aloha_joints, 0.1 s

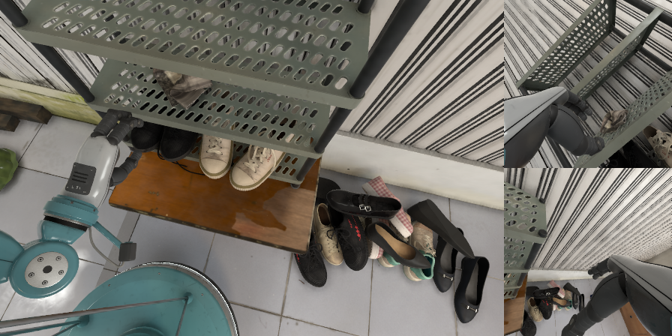R joints 112 12 -97 107 -119 86 -82, 503 17 936, 0 0 -100, 100 0 0, 96, tips 15 -12 123, 21 106 124, 4 106 125. L joints -15 23 -42 81 -88 -91 134, 266 346 595, 54 54 -64, -45 -46 -77, 46, tips 15 -17 124, 21 -78 125, 4 -78 125. Torso joints 219. Camera 321 69 997, 22 29 -93, 85 -52 4
[-0.262, 0.401, -0.728, 1.419, -1.541, -1.588, 2.333, 0.48, 0.015, -0.017, 0.124, 0.021, -0.078, 0.125, 0.004, -0.078, 0.125, 1.954, 0.210, -1.696, 1.874, -2.076, 1.508, -1.432, 1.00, 0.015, -0.012, 0.123, 0.021, 0.106, 0.124, 0.004, 0.106, 0.125, 0.219]

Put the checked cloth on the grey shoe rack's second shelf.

done
